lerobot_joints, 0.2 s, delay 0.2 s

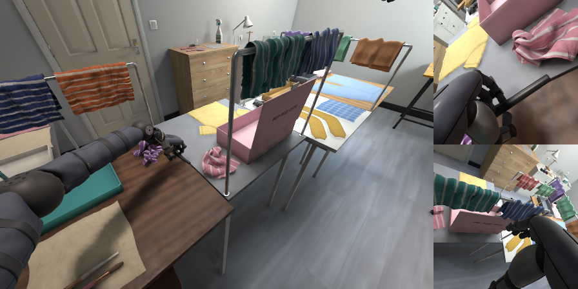R joints 157 54 -103 73 -77 106 -161, 434 -390 1377, 0 0 -100, 100 0 0, 96, tips 15 -12 123, 21 106 124, 4 106 125, -13 107 122, -28 104 102. L joints 78 19 -86 52 95 -47 -23, 707 76 831, 1 0 -100, -64 77 0, 6, tips 17 -32 106, 18 -61 108, 7 -44 64, -10 -41 58, -22 -42 52. Torso joints 637. Base. Head -9 40. Camera 135 -13 1358, 76 -12 -64, -16 -99 0
{"right_j1.pos": 156.9, "right_j2.pos": 54.5, "right_j3.pos": -102.6, "right_j4.pos": 73.5, "right_j5.pos": -76.8, "right_j6.pos": 106.3, "right_j7.pos": -161.0, "right_grip.pos": 100, "right_thumb_x.pos": 14.9, "right_thumb_y.pos": -12.0, "right_thumb_z.pos": 123.1, "right_index_x.pos": 21.1, "right_index_y.pos": 105.6, "right_index_z.pos": 124.2, "right_middle_x.pos": 3.9, "right_middle_y.pos": 106.3, "right_middle_z.pos": 125.3, "right_ring_x.pos": -12.5, "right_ring_y.pos": 106.7, "right_ring_z.pos": 121.6, "right_little_x.pos": -28.2, "right_little_y.pos": 104.4, "right_little_z.pos": 102.2, "left_j1.pos": 77.6, "left_j2.pos": 19.3, "left_j3.pos": -86.3, "left_j4.pos": 51.9, "left_j5.pos": 94.7, "left_j6.pos": -47.3, "left_j7.pos": -23.5, "left_grip.pos": 6, "left_thumb_x.pos": 17.5, "left_thumb_y.pos": -31.9, "left_thumb_z.pos": 106.3, "left_index_x.pos": 18.0, "left_index_y.pos": -60.9, "left_index_z.pos": 107.8, "left_middle_x.pos": 6.6, "left_middle_y.pos": -44.5, "left_middle_z.pos": 64.5, "left_ring_x.pos": -10.4, "left_ring_y.pos": -41.4, "left_ring_z.pos": 57.7, "left_little_x.pos": -21.8, "left_little_y.pos": -41.6, "left_little_z.pos": 52.2, "t1.pos": 636.6, "forward.pos": 0.0, "left.pos": 0.0, "turn_left.pos": 0.0, "pan.pos": -9.0, "tilt.pos": 39.6}

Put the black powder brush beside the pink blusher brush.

{"right_j1.pos": 157.0, "right_j2.pos": 54.5, "right_j3.pos": -102.5, "right_j4.pos": 73.5, "right_j5.pos": -76.9, "right_j6.pos": 106.4, "right_j7.pos": -161.0, "right_grip.pos": 100, "right_thumb_x.pos": 14.9, "right_thumb_y.pos": -12.0, "right_thumb_z.pos": 123.1, "right_index_x.pos": 21.1, "right_index_y.pos": 105.6, "right_index_z.pos": 124.3, "right_middle_x.pos": 3.9, "right_middle_y.pos": 106.3, "right_middle_z.pos": 125.3, "right_ring_x.pos": -12.6, "right_ring_y.pos": 106.7, "right_ring_z.pos": 121.6, "right_little_x.pos": -28.2, "right_little_y.pos": 104.3, "right_little_z.pos": 102.2, "left_j1.pos": 78.0, "left_j2.pos": 20.4, "left_j3.pos": -86.4, "left_j4.pos": 53.9, "left_j5.pos": 94.3, "left_j6.pos": -47.6, "left_j7.pos": -22.2, "left_grip.pos": 0, "left_thumb_x.pos": 17.5, "left_thumb_y.pos": -34.8, "left_thumb_z.pos": 104.9, "left_index_x.pos": 18.0, "left_index_y.pos": -57.1, "left_index_z.pos": 106.3, "left_middle_x.pos": 6.6, "left_middle_y.pos": -44.5, "left_middle_z.pos": 64.4, "left_ring_x.pos": -10.6, "left_ring_y.pos": -41.5, "left_ring_z.pos": 57.5, "left_little_x.pos": -21.2, "left_little_y.pos": -41.0, "left_little_z.pos": 52.3, "t1.pos": 636.6, "forward.pos": 0.0, "left.pos": 0.0, "turn_left.pos": 0.0, "pan.pos": -9.0, "tilt.pos": 39.6}
